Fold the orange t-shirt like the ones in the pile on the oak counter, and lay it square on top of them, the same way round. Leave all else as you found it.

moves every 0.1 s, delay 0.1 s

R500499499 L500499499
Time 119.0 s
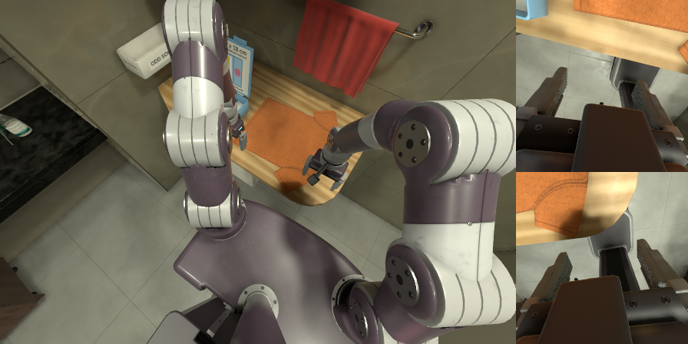C564 R548661322500600501584500446094e550547281 L472670364500600499584499445094e472549334 E533564

E510490
E535465
E567433
E592409
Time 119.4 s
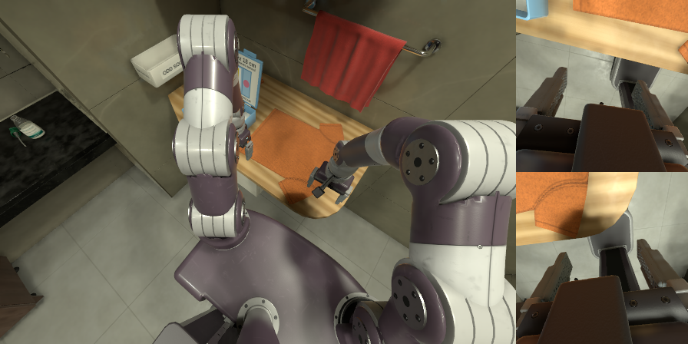C560 R554663316500600500580500440094e553549275 L482671364500600499579499439094e480551334 E537560

E598404
E581420
L500499498 E550451
hold
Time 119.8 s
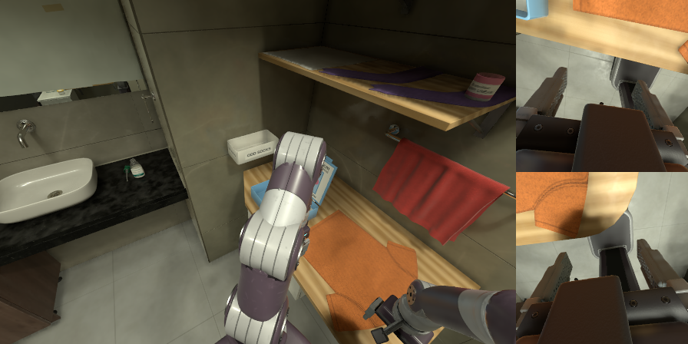C538 R582671283500600500552500414094e566557246 L532679354500600499551499414094e519559327 E559538

hold
hold
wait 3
E498499
E484500
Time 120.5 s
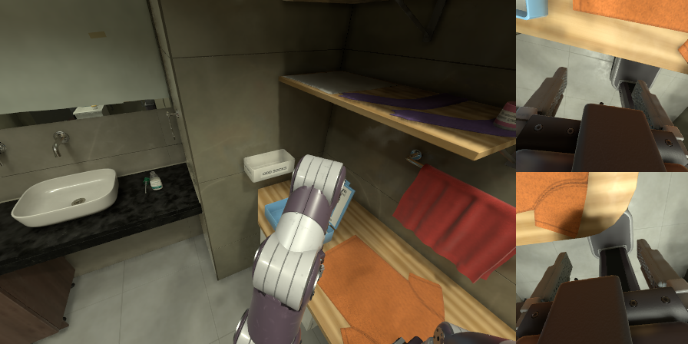C535 R584672278500600500547500412094e566558242 L539681352500600499546499411094e524560325 E562535

E462500
E433500
E404500
E378500
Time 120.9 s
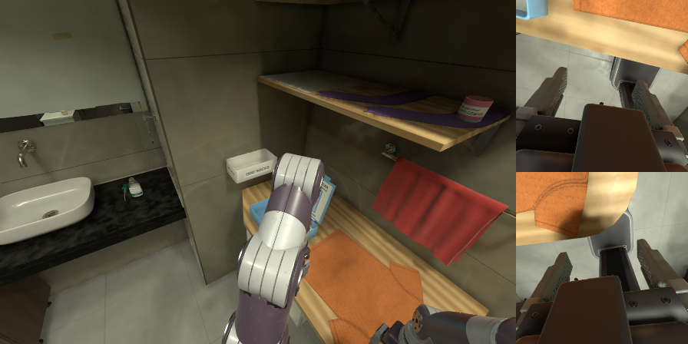C535 R577672289500600500558500419094e564558251 L522681356500600499557499418094e511560328 E554535

E357500
E342500
E333500
E331500
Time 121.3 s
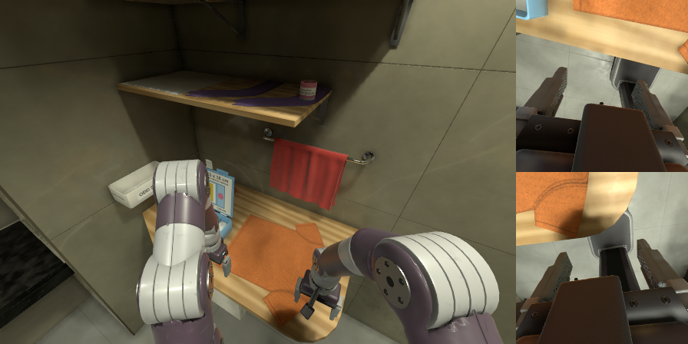C535 R530672323500600500593500463094e540558283 L447681349500600499593499462094e453560320 E522535

E336500
E347500
E365500
E389500
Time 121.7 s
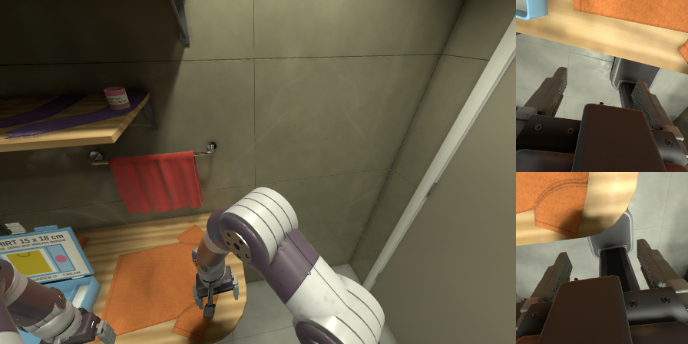C535 R458672321500600500594500533094e491558298 L378681287501600499595499532094e402560269 E481535

E417500
E448500
hold
hold
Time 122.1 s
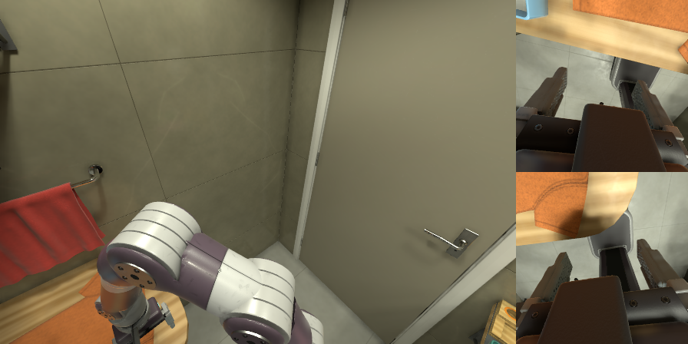C535 R423672298500600500573500568094e463558290 L363681235501600500574499567094e392560228 E457535

hold
hold
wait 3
E488502
E462506
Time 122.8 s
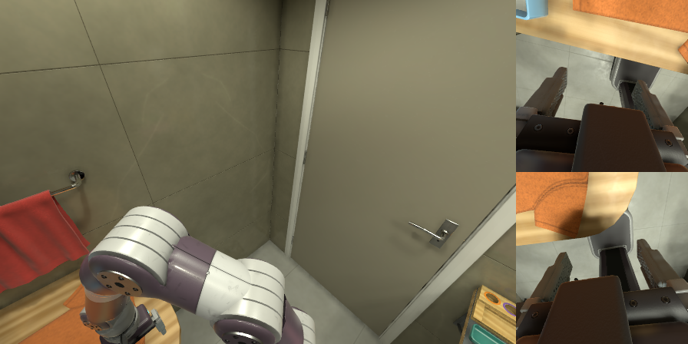C535 R420672295500600500571500571094e460558289 L363681230501600500571499570094e392560224 E455535

E428512
E399517
E383520
E385520
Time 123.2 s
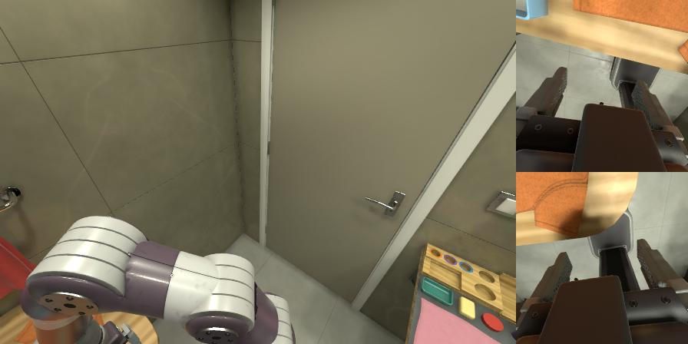C537 R406671275500600500551500586094e446557279 L366680198501600500553499585094e396559199 E441537

E405516
E439510
hold
hold
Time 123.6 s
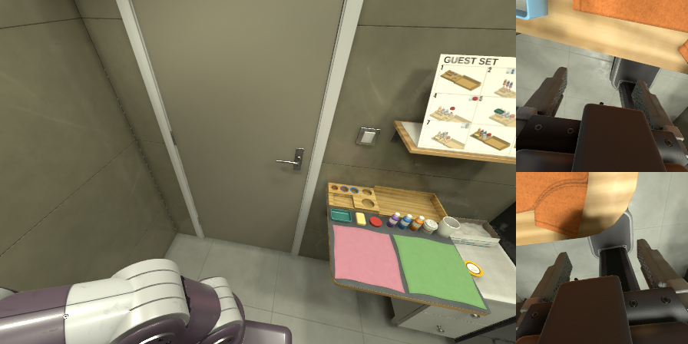C541 R394669234500600500511500599094e429555254 L390678147501600501512499599094e416557161 E416542

hold
hold
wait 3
E510501
E529503
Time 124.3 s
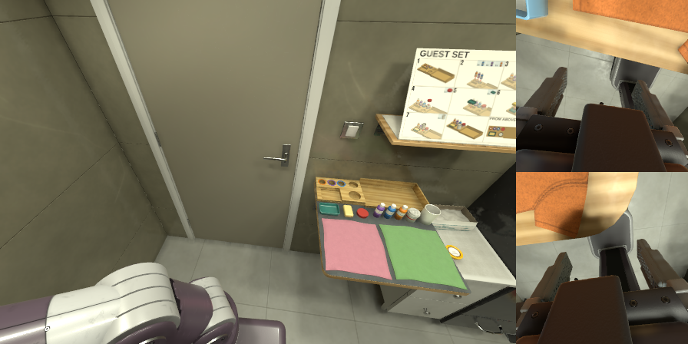C542 R393669230500600500507500600094e428555251 L393678143501600501508499600094e419557158 E414542

E555505
E582507
E608509
E632511
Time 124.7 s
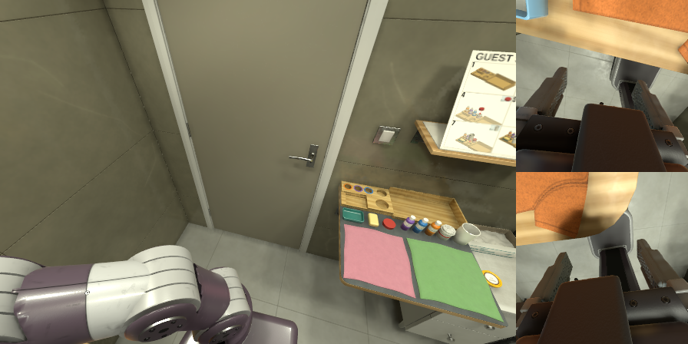C543 R396669249500600500525500597094e434555264 L379677164501600500527499596094e407557174 E425543

E650512
E664514
E672514
E674515
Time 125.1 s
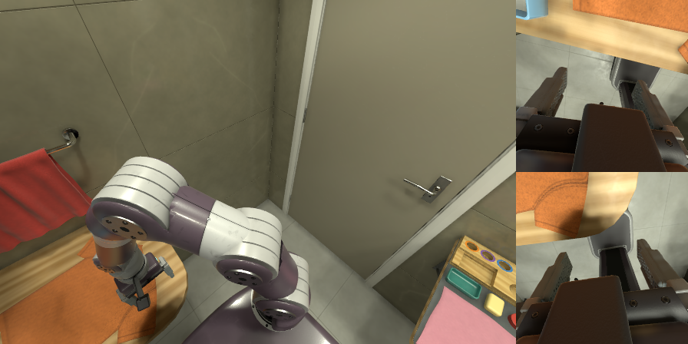C546 R426668303500600500576500565094e466554293 L364676243501600500577499564094e393556234 E460546

E671514
E661513
E647512
E627511
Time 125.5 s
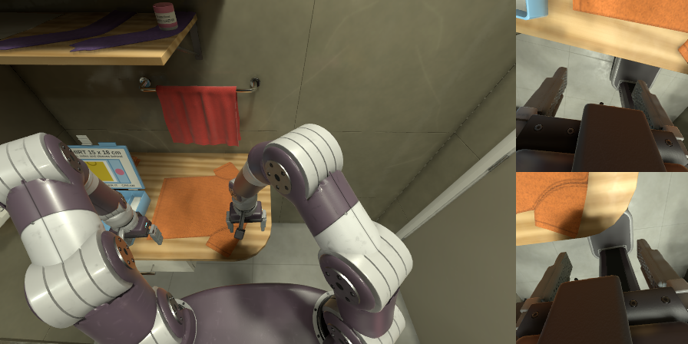C549 R495666331500600500600500496094e518552297 L409675329501600499600499495094e424554303 E502549

E603509
E576506
E546504
hold
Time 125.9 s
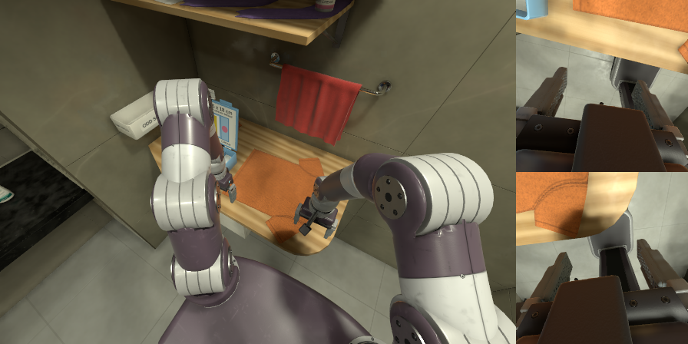C552 R544665320500600500586500450094e548551280 L466674359500600499586499449094e468553329 E530552

hold
hold
hold
hold
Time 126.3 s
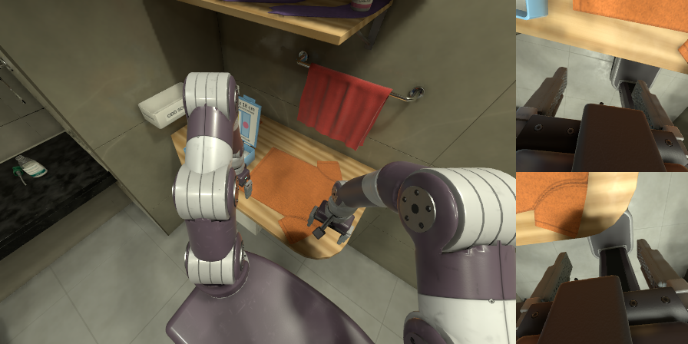C552 R551665316500600500582500443094e552551275 L477674361500600499581499442094e476553331 E535552

hold
L505495502502497500500
L512490507503494499500
L519485511504491498500
L523482515505488498500
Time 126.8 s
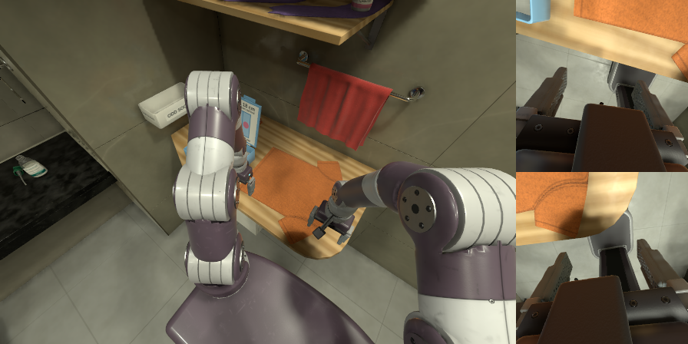C552 R551665316500600500582500443094e552551275 L480671363501600502585500447094e477552330 E535552

L525481517506486497500
L525482518506486497500
L524483518506487497500
L523482519506487497500
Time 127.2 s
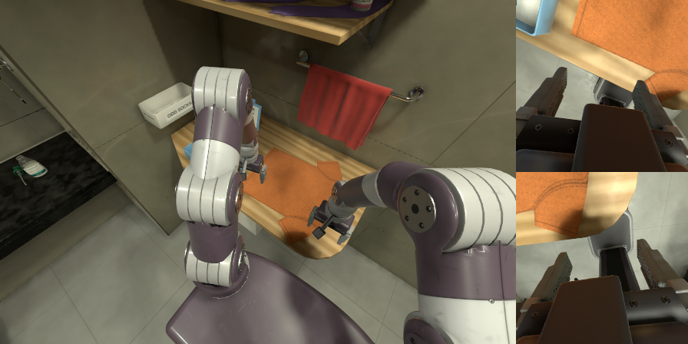C552 R551665316500600500582500443094e551551276 L490664371503599511594501465094e482549327 E535552

L523482520506487497500
L523484521506487497500
L522485522506487498500
L521485523506486498500
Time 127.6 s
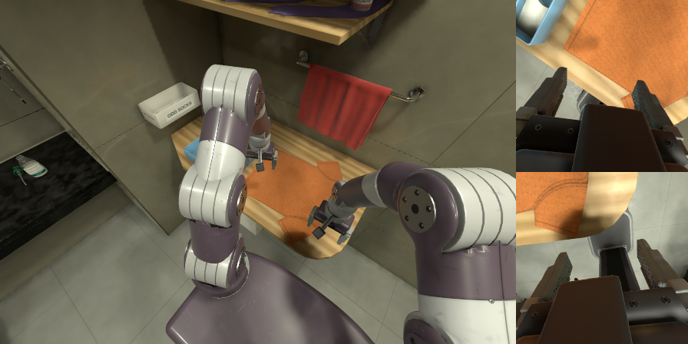C552 R551665316500600500582500443094e551551276 L500657381503598520599500485094e486548325 E535552

L520485524506486497500
L519485526506487496500
L518487526505487496500
L518487526505487496500
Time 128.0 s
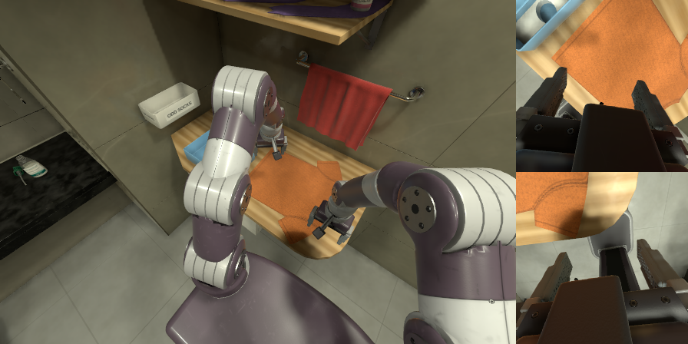C552 R551665316500600501582500443094e551551275 L509652392502596528600496505094e490549326 E535552

L519487527506487496500
L519487527506487496500
L520488527506487496500
L520488528506487496500
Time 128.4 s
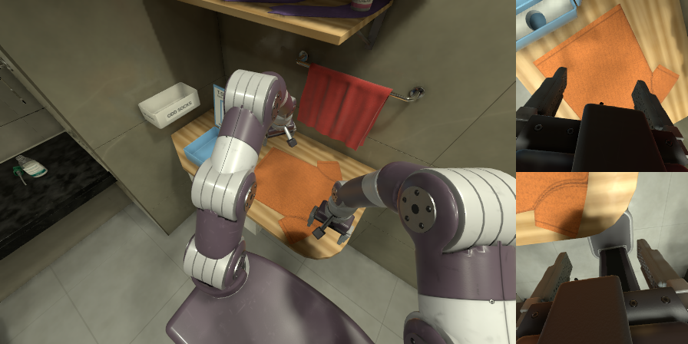C552 R551665316500600501582500443094e551551275 L517647404501594535596490525094e494553330 E535552

L520489528506487496500
L519489529506486495500
L520489529506486495500
L520490528506487496500
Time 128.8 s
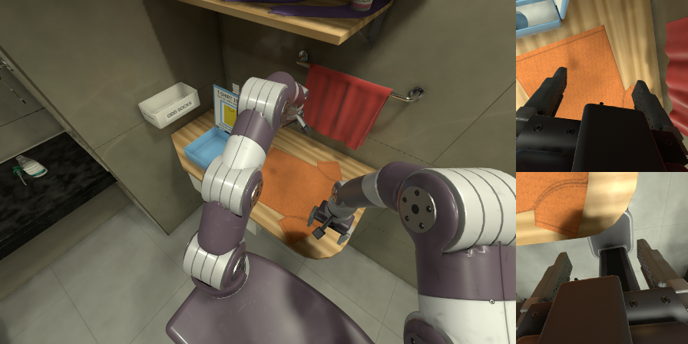C552 R551665316500600501582500443094e551551275 L525643417499591542588481543094e499559335 E535552

L516492523505490497500
L512495516504493498500
L506496508
hold
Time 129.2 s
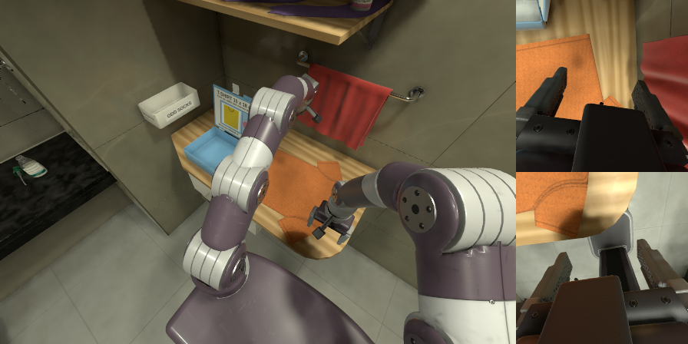C552 R551665316500600500582500443094e551551275 L531640426496588546581476554094e504567340 E535552

R500499498
hold
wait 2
L500499498
L500498497
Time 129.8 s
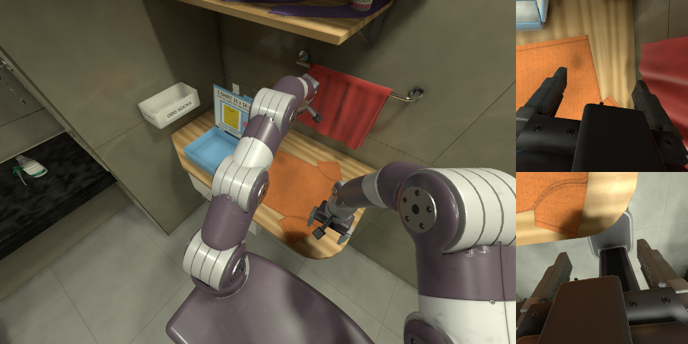C552 R551665316500600500582500443094e551551275 L532640427496588547581475553094e504567340 E535552

hold
hold
hold
R499500498500497500500 L497501495499499500500
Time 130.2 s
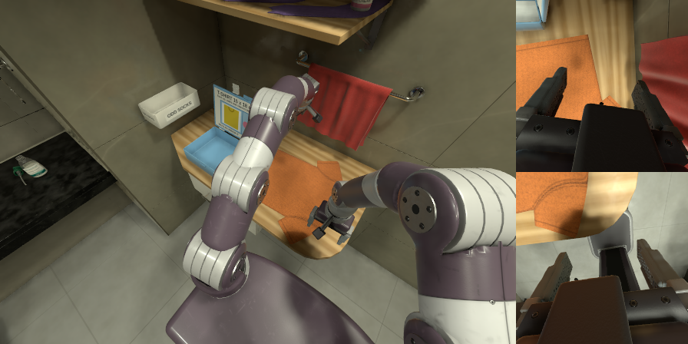C552 R551665316500600500582500443094e551551275 L532640426496588547581475553094e504567340 E535552

R497500498500493500500 L493504490498498500500
R495500498500488500500 L488507485497497500500
R494500498500485500500 L485509482497496500500
R493501498500485500500 L483510481496496501500
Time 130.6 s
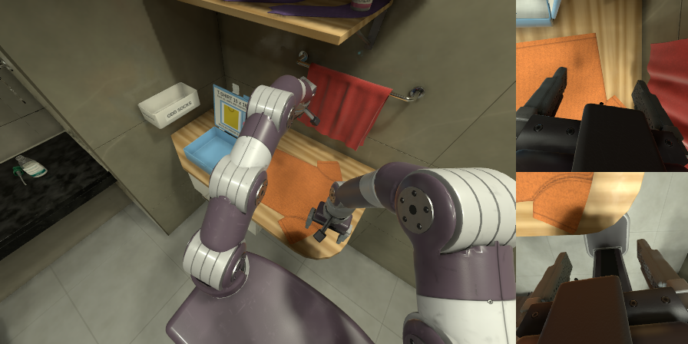C552 R549665316500600500589500454094e550551275 L528642422494590544579477557094e503565339 E535552

R493501498501485500500 L483510481495496501500
R493500498501484500500 L484510481496496500500
R494500498500484500500 L484511481496495500500
R494500497500484500500 L483511481495495501500
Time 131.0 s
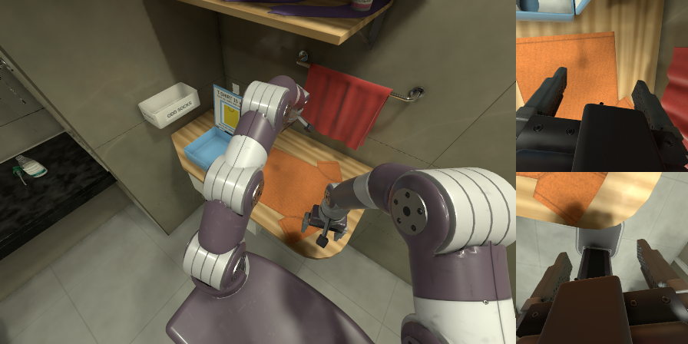C552 R546666315500600501597500476094e549551275 L521647415492592538575481563094e500561336 E535552

R493501498500484501500 L483511481495496501500
R493501498500484501500 L484511481496496501500
R494500498500484500500 L484511481496496501500
R494500498500484500500 L483511482496496500500
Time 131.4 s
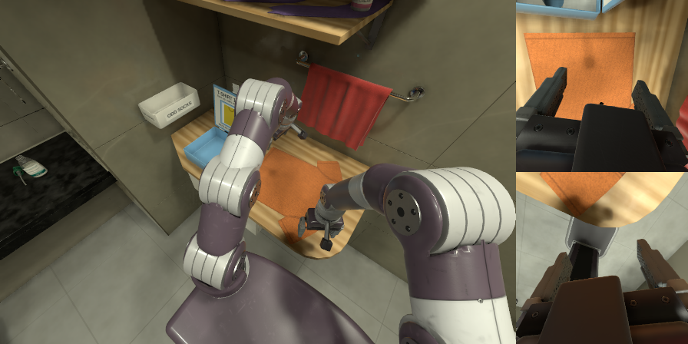C552 R543667315500600500600500501094e547552276 L513653407488594532571486569094e498560335 E535552

R493500498500485500500 L483512482496496500500
R493501497500485500500 L484512482496497500500
R493501497500484500500 L484512482496497500500
R494500498500484500500 L484511482497497500500
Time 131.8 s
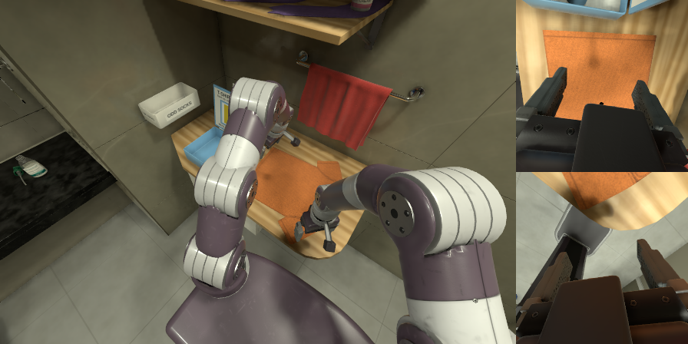C552 R540667315500600500597500524094e546552276 L506658400487596526568490573094e495558334 E535552

R494500498500484500500 L484511482497497500500
R493500498500484500500 L484512483497497500500
R493501498500484501500 L484513483497497500500
R494501498500485501500 L484513483497497500500
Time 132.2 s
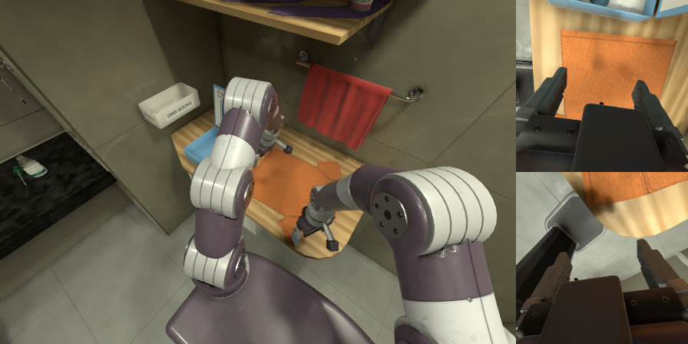C552 R537668314500600500588500547094e544553276 L499664393486597521564493576094e492558334 E535552

R494500498500485500500 L483512483496497500500
R493500497501484500500 L484512483496497500500
R493501497501484500500 L484513483497497500500
R493501498500484500500 L484513483497497500500
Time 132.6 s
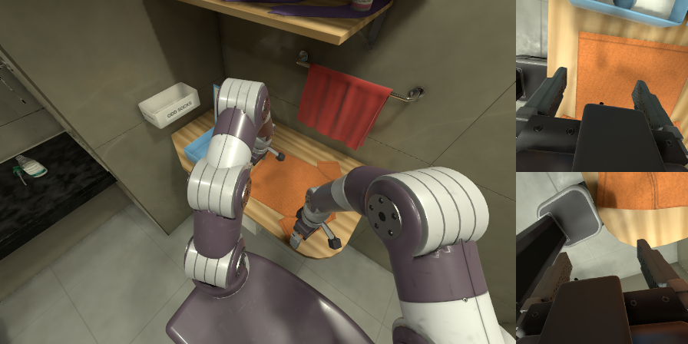C552 R534668314500600501575500566094e542553276 L492670386486598515561497579094e489559335 E535552

R494500498500485500500 L484512484497497500500
R495500498500488500500 L487510487498498500500
R497500498500491500500 L491507490498499500500
L495503494499499500500
